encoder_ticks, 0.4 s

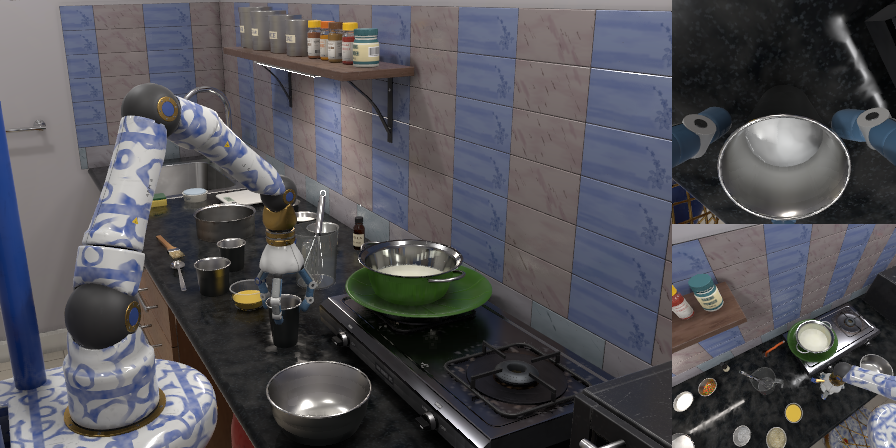R joints -51 28 -27 109 17 47 80, 438 214 80, 0 0 -100, 43 -90 0, 73, tips 0 -47 146, 38 21 146, -38 22 146. Torso joints 503. Camera -36 -1063 713, 40 86 -31, 90 -43 -2
1470,2363,1746,3287,2236,2587,2957,73,0,-47,146,38,21,146,-38,22,146,503

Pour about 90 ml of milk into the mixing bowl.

1475,2373,1752,3294,2244,2568,2950,85,0,-49,147,43,25,147,-43,25,147,503
